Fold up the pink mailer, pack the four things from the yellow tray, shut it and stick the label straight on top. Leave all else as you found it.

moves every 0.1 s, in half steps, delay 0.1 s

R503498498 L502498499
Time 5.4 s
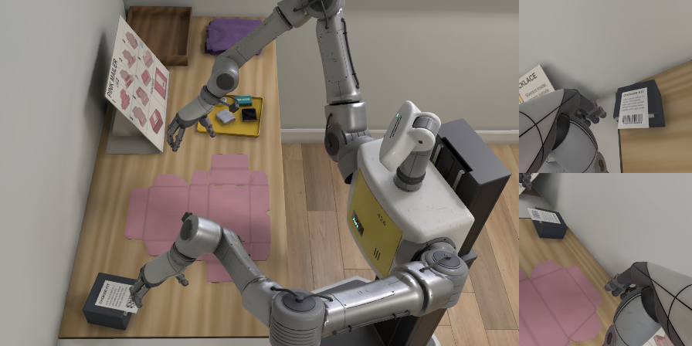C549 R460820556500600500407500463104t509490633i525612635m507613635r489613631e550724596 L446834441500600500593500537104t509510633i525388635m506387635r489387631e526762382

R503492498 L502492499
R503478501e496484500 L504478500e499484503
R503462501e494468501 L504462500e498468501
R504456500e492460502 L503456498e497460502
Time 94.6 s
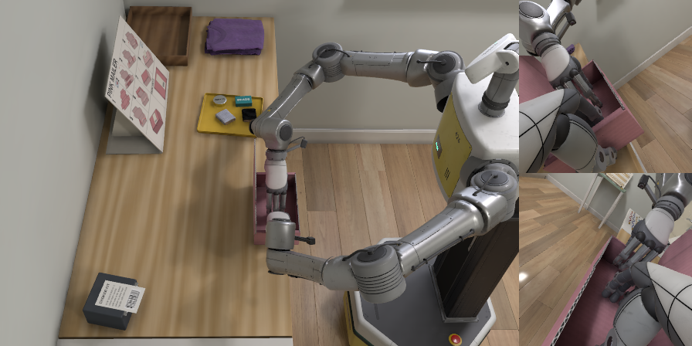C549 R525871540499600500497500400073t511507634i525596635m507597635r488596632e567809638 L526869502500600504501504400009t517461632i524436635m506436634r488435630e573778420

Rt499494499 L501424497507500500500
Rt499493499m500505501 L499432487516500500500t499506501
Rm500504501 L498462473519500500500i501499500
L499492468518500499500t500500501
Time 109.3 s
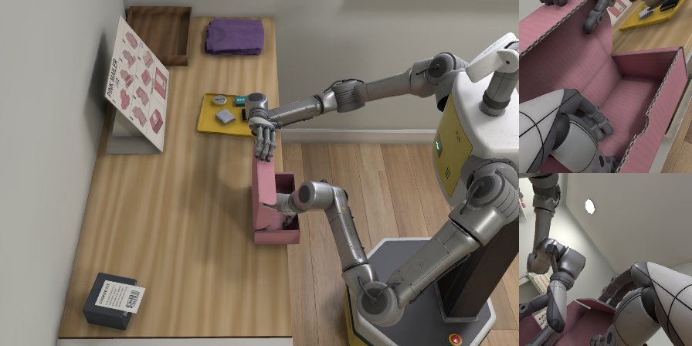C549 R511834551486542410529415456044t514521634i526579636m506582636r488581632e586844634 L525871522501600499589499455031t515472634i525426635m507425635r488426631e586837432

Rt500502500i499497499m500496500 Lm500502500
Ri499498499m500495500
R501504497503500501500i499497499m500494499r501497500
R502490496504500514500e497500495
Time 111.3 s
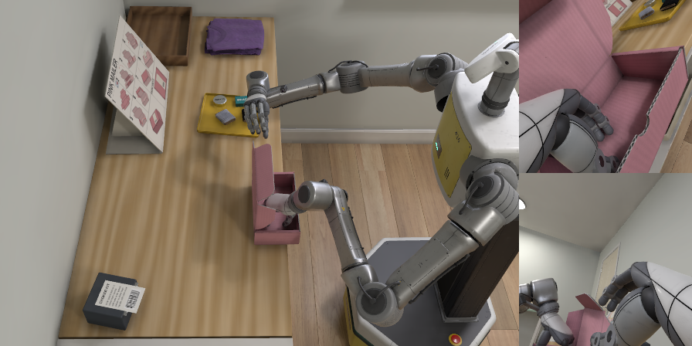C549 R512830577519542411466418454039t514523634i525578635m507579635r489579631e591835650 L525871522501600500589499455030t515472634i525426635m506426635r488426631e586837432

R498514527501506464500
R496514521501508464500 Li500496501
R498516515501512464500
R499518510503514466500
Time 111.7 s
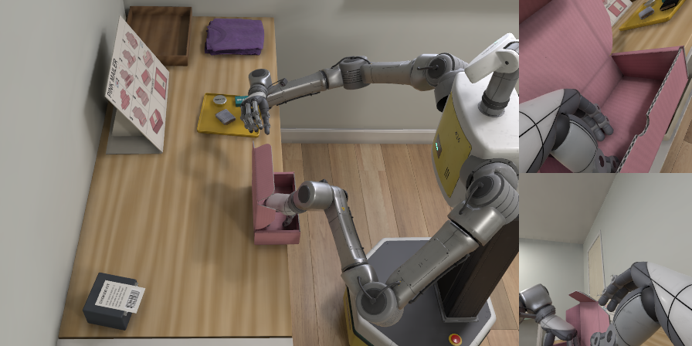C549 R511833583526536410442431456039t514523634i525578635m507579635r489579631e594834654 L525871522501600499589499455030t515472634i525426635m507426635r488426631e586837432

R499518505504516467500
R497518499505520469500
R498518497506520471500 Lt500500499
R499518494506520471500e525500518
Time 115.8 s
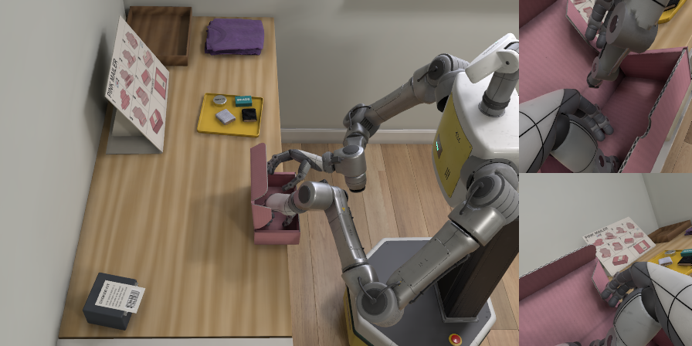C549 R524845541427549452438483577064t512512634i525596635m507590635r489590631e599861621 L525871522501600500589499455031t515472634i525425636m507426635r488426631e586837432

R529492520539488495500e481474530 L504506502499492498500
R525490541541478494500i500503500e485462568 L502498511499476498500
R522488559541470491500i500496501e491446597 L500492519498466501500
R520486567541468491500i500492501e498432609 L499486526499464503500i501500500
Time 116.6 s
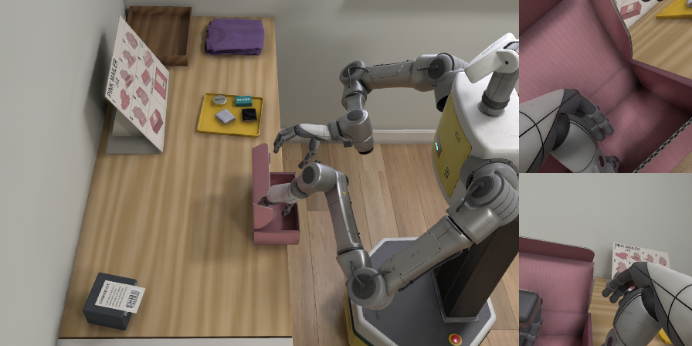C549 R533842563449580469415457530076t511505634i525597635m507597635r489597631e596839652 L523869529500600500600500491030t515472634i525426636m507426635r488426631e583842446

R484498566537468484500 L470498516498482501500
R474500569536468483500 L464498506
R460504576533468482500e521374565 L460496499
R438510587526468482500 L460498496
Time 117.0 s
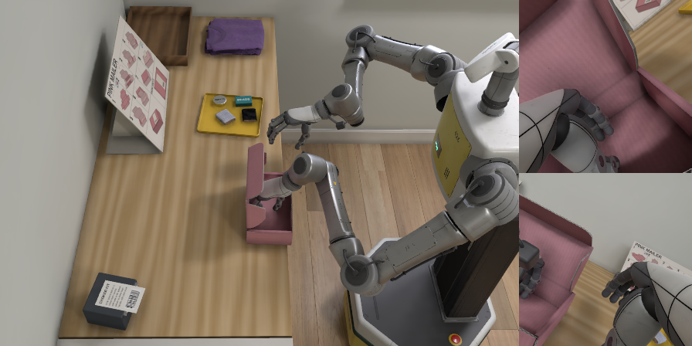C549 R529843579466593484406465496076t511505634i525597635m507597635r489597631e600815670 L516869533500600500600500502030t515472634i525426636m507426635r488426631e580842456

R422514592517470482500 L460498496501500502500
R413514595514470484500 L458498497
R409514593512470486500 L480476494501502502500
R406514592509472485500 L517440485500504504500e491480477
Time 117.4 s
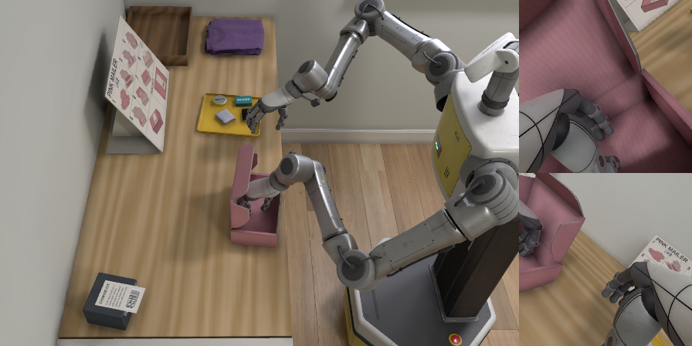C549 R512847600482598491407480469076t511505634i525597635m507597635r489597631e604793678 L507869532500600500600500502030t515472634i525426636m507426635r488426631e577839458

R408514591509474485500 L538414474503504512500e497480460
R409514593512474486500 L541410468506502517500
R414518590512474488500 L540428462511494522500
R423528582510478489500 L538456455518482526500
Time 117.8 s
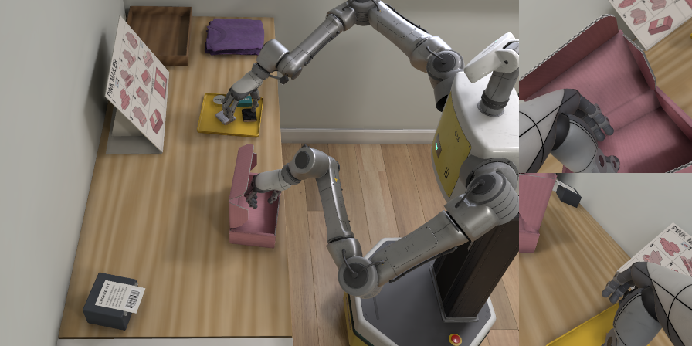C549 R493851621495600496414494450076t511505634i525597635m507597635r489597631e595779674 L513851527490599503599510501030t515472634i525426636m507426635r488426631e577836450

R445542567509484492500 L536474452523472530500
R468556548505492497500 L535484453525468529500
R487550532 L530492465519476524500
R497524514 L517498482509488511500
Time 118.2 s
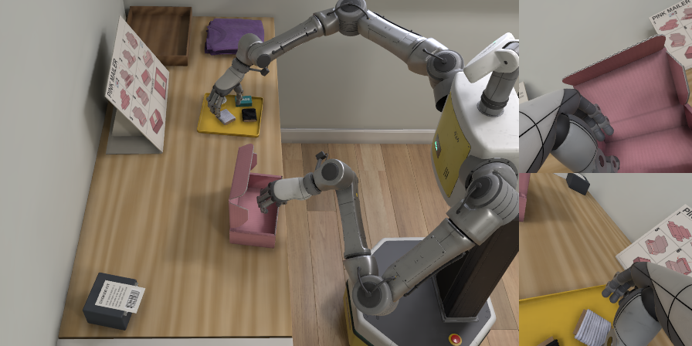C549 R482861635500600499419500441076t511505634i525597635m507597635r489597631e585784666 L519846518467593515593529523030t515472634i525426636m507426635r488426631e587844442

L506500494502496503500
R503500498
hold
hold
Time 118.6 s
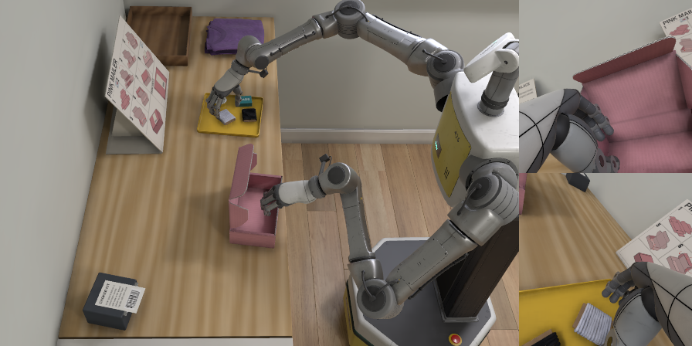C549 R482863635500600500419500441076t511505634i525597635m507597635r489597631e584786665 L520846517464592516591532526030t515472634i525426636m507426635r488426631e590847441

R498514497500496500500t500501500i500498500m500498500r500498500 L496500463520498502500e532506460
R495528496500492500500t501504500i500494500m500495500r500495500 L491500428541496506500e571518424
R498532492t501507500i500491500m500491500r500492500 L493502411549494508500e592526420
R500524496t502510500i500489500m500490500r500490500 L494500413547494509500e595524433
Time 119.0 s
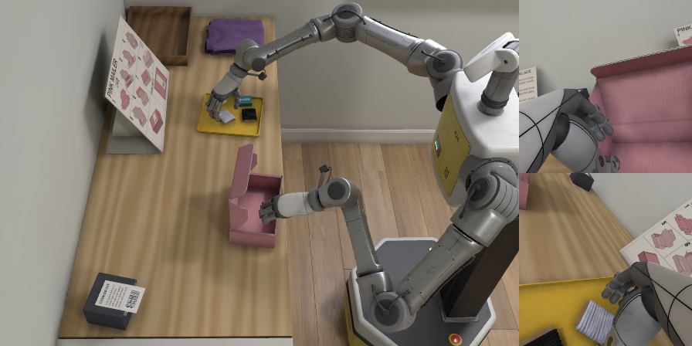C549 R480867635500600499421500439070t511507634i525593635m507594635r489594631e582789664 L518846508461586532590528534030t515472634i525426636m507426635r488426631e597849433

R503516501t502511500i500489500m500489500r500489500 L492500418547494509500e595520444
Rt502510500i500489500m500489500r500489500 L492502418547494509500e594520454
Rt502510500i500489500m500489500r500489500 L491504416546494507500e589518465
Rt499500500i499500500m500501500r499500500 L488506418545496505500e577510469
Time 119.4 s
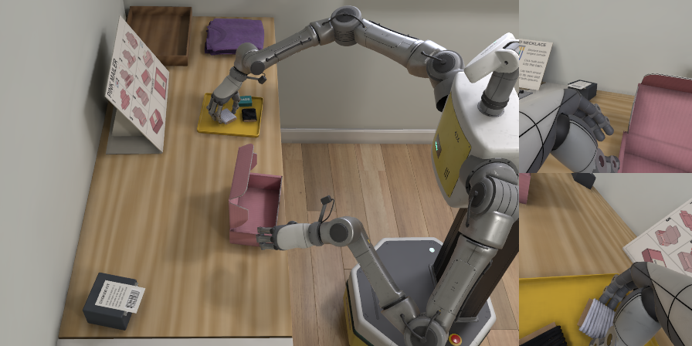C549 R481871635500600499421500439048t513516634i525581636m507581636r489582632e582791663 L516845491456568558587518546030t515472634i525426636m507426635r488426631e618853420

Rt500506499i499500499m500502499r500499500 L483506430540510501500e549478454
Rt501511498i499499499m500501499r500499499 L477508446531526497500e514438431
Rt501512498i500496499m500498499r500498499 L475506466521538492500e477396416
Rt500511498i500492499m500495499 L475504482513542490500
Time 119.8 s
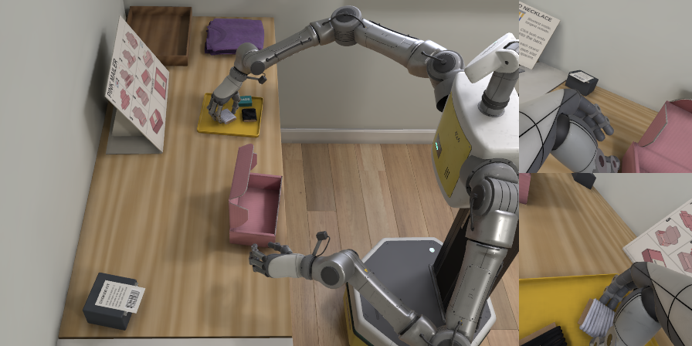C549 R481871635500600500421500439047t513518634i524581635m507582635r489581632e581791663 L512847479465549580593505538030t515472634i525426636m507426635r488426631e629848408

Rt500510499 L477500489505536492500
Rt500510499r500499500 L481500493500528493500
Rt500510499 L486502497499524494500
R503494501t500511499r500499500 L486502492499522494500e434386488
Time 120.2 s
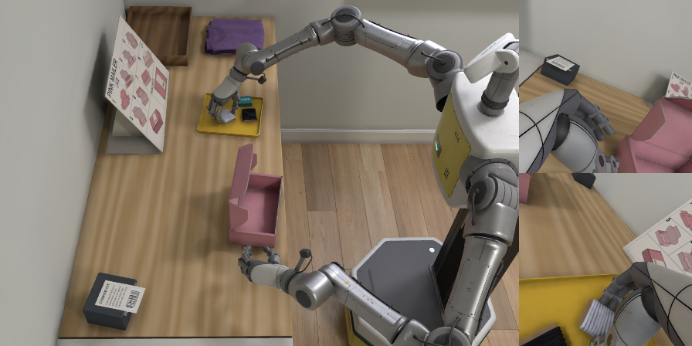C549 R480871635500600500421500439044t513519634i525579635m507580635r489581631e581791663 L508847477489547588599497513030t515472634i525426636m507426635r488426631e618821394

R502486499t500510499 L482504490499520494500e441418503
R503478498t500510499 L484500496499520494500e452474517
R503474498t499510499 L487498501499522494500e466522525
R503474501t499510499 L487498501501524495500e466540532
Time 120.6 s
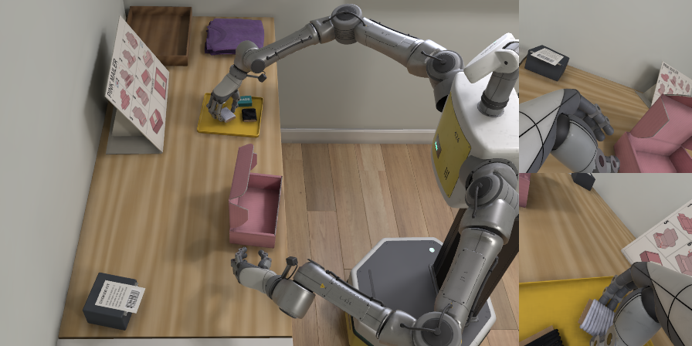C549 R480868635500600500421500438043t514520634i525579635m507580635r489581631e582790663 L504848476505546589600493498030t515472634i525426636m507426635r488426631e608805394

R503466501t499510498 L477504500500530493500e446544549
R502454499t499510498 L464508503502540492500e416540574
R502464499t499510498 L473506505503532493500e427526565
R502484499t499509499 L491502505501514497500
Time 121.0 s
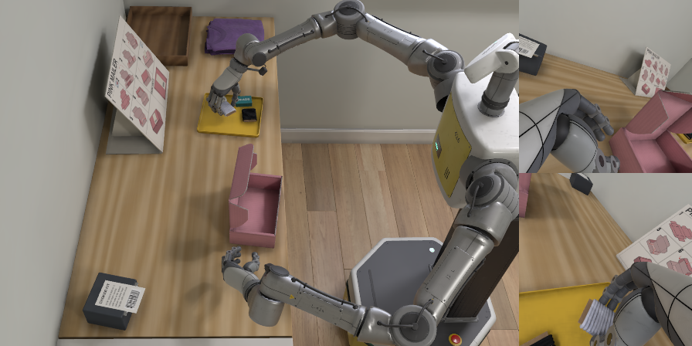C549 R480860635500600500421500439043t514520634i525579635m507580635r489581631e583786665 L499849476528543586596489474030t515472634i525426636m507426635r488426631e597813404

Rt499509499m499497500 L503498501
Rt499509499
Rt499511498i500493499m499496500
Rt499512498
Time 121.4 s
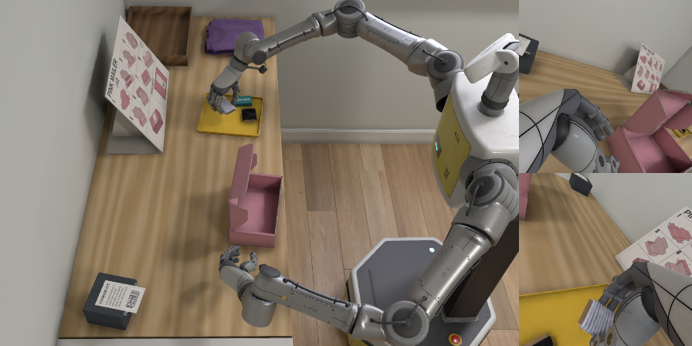C549 R481859635500600500421500439043t514520634i525579635m506580635r489580631e583785665 L499849476531543584595488471030t515472634i525426636m507426635r488426631e593814407

Rt499512498m500496499
R500500500t498511498r500499500
Rt498511498i499493499 L502498499
Rt498511498
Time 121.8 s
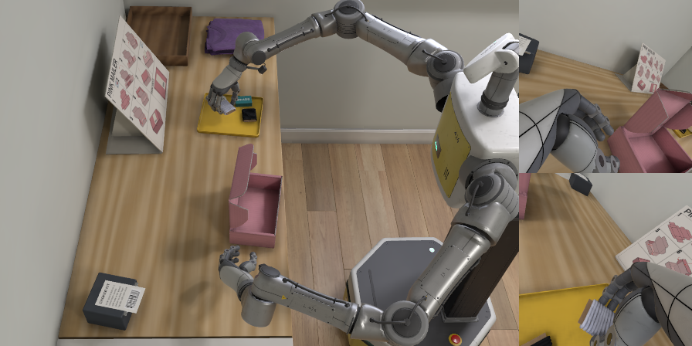C549 R480859635500600500421500439043t514520634i525579635m506579635r489580631e583785665 L499850476531544584595488471030t515472634i525426636m507426635r488426631e593814407

Rt498511498r500499500
Rt498511498
R508488490t498511498 L496504505501506497500t500502500i500499500m500499500r500498500
R525462464500504500500t498512498r500499500 L477518516501522495500t499505500i500495500m500495500r500495500
R541446437502510499500t498512498 L468532536503532493500t499508500i500492500m500492500r500491500
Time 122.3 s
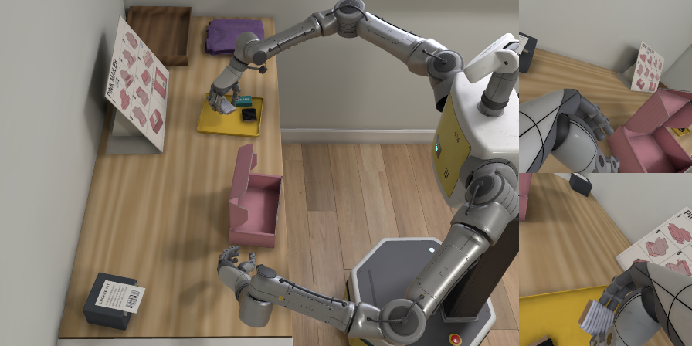C549 R481858633500600500421500439043t514520634i525578635m506579635r489580631e583785665 L498851477535543583594487468032t515473634i525426636m507426635r488425631e591814409

R562462418502522499500t497511498 L478548560501522495500t498510500i500490500m500490500r500489500
R578482405500530500500t497511498 L493550565499508498500t498511500i500489500m500489500r500489500
R587488398498530501500t497511498 L500528538498502501500t498511500i500489500m500489500r500489500
R586490399497532499500t497512498 L502506511t498511500i500489500m500489500r500489500
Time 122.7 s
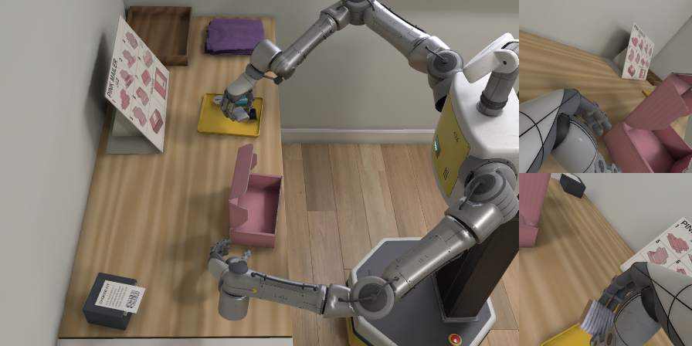C549 R495851615500600501412501453043t514520634i525578635m506579635r489580631e590776671 L494860488548540578588484455055t513485635i525413636m507413635r488412631e578819427

R584494400497532499500t497512498 Lt498511499i500489499m500489500r500489500
R581494399497532499500t497511498 Lt498511499i500489499m500489500r500489500
R580492400499532498500t497511498e466526474 Lt498512499i500489499m500489499r500489500
R578492401500532500500t497511498e450526460 Lt498512500i499492501m500489500r500490500
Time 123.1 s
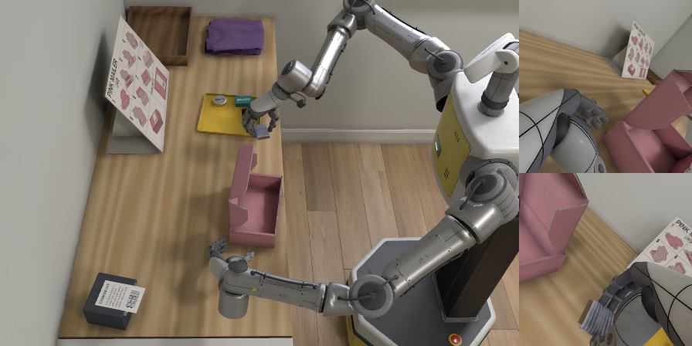C549 R513849593500600500403500476043t514520634i525578635m506579635r489580631e591781672 L493861488547541578588484455083t511498634i525399635m507399636r488398631e577819428

R572492400500532500500t496511498 Li500492500r500492500
R563494396499530498500t496511498 Lm499495500
R555494387501526497500t496511498
R544496380501520497500t496511498e411532385 Li500499500
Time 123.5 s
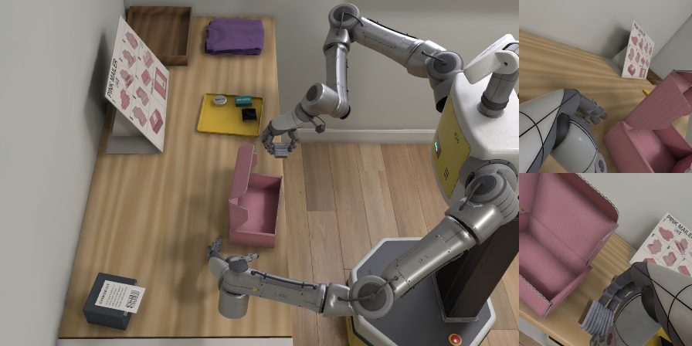C549 R528848571499600499400499499043t514520634i525578635m506579635r489580631e579788661 L493861488547541578588484455102t509508634i525390635m507390635r488389632e577819428

R517498375502514499500t496511498e416524373
R493500373502508499500t496511498e427520369
R484500374501506497500t496511498e440516368
R479498377500504500500t495511498m500496499e453510369
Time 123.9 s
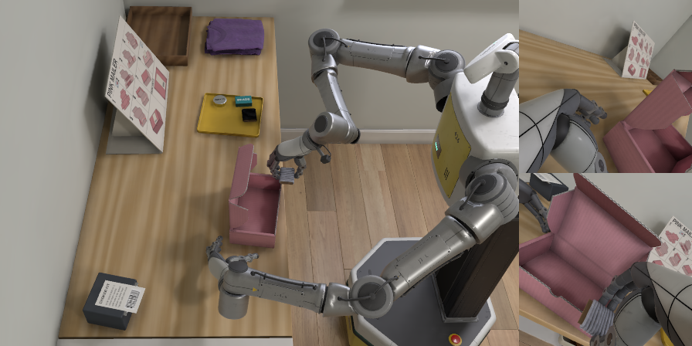C549 R530848544500600500400500509043t514520634i525578635m506579635r489580631e562794635 L493861488547541578588484455103t509508634i525389635m506389635r488389632e577819428

R468502386500504500500t495511498e466508378
R452508403t495511498e478506399
R428514439498502501500t495512498e489506432
R415528472t495512498e496508463
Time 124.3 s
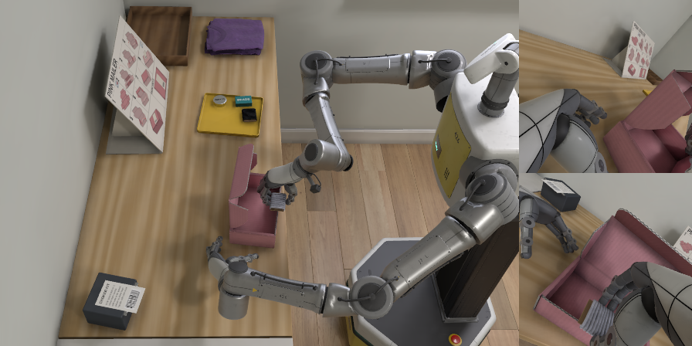C549 R521849521501600501401501512043t514520634i525578635m507579635r489580631e554795609 L493861488547541578588484455103t509508634i525389635m506389635r488389632e577819428

R435550493t495511498
R463566501t495511498r501499500
R486574504t495511498
R498568504t495512498
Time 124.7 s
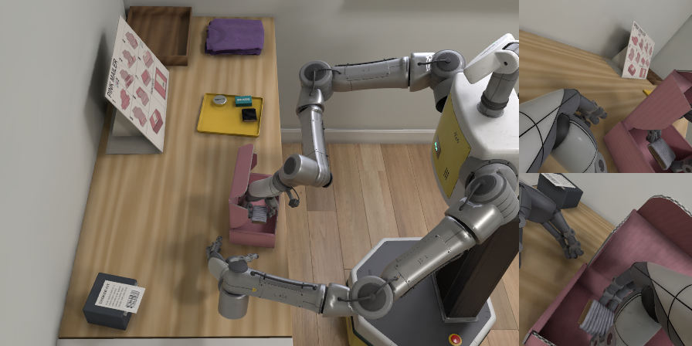C549 R509861518501600501401501513043t514520634i525578635m507579635r489580631e554800602 L493861488547541578588484455103t509508634i525389635m506389635r488389632e577819428

R501552506t495512498
R501530506t495512498
R500512504t495511498e502504499
Rt495511498 L504496502
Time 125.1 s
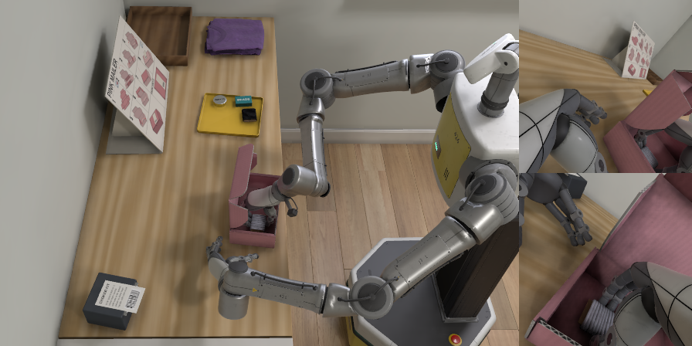C549 R509870518501600500401500512042t514520634i525578635m507579635r490580631e555807602 L493861488547541578588484455103t509508634i525389635m506389635r488389632e577819428

Rt495511498i500494499
Rt495512498
Rt495512498
Rt495512498
R502496503t495511498 L505496504
Rt495511498 L505494504
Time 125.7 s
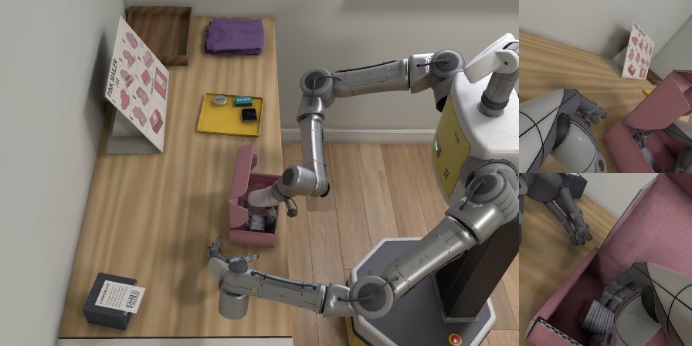C549 R509871518500600500401500512042t514520634i525578635m507579635r490580631e555807602 L493861488547541578588484455103t509508634i525389635m506389635r488389632e577819428

Rt495511498
Rt495512498
Rt495512498
Rt495511498
R504498502t498505499i500497500m500498500
Rt500499500i500501500m500501500r500501500
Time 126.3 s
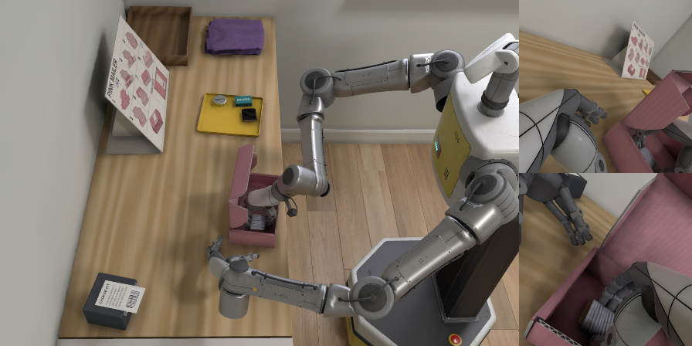C549 R509870519500600500401500512043t514520634i525578635m507579635r490580631e555807602 L494860488547541578588484455103t509508634i525389635m506389635r488389632e578819428

hold
Ri500501500m500501500
Rt500500499i500501500m500501500r500501500
Rt500499500i500501500m500502500r500502500
